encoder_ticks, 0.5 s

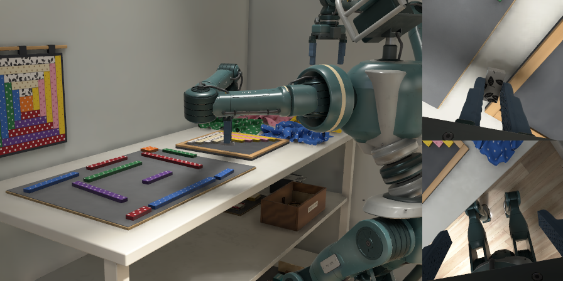R joints 140 21 -98 93 -43 98 -108, 349 -47 312, 0 0 -100, 0 -100 0, 110. L joints 78 75 -68 121 -87 101 100, 366 323 72, -1 0 -100, 80 -59 0, 21. Torso joints 262. Base. Camera -986 1066 419, 87 -44 -22, -45 -89 1
3640,2288,928,3102,1557,3167,814,110,2941,2898,1270,3428,1061,3194,3186,21,262,0,0,2048

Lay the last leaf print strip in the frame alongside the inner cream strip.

3641,2288,928,3101,1557,3168,814,110,2953,2748,1264,3293,1017,3218,3439,16,261,0,0,2048
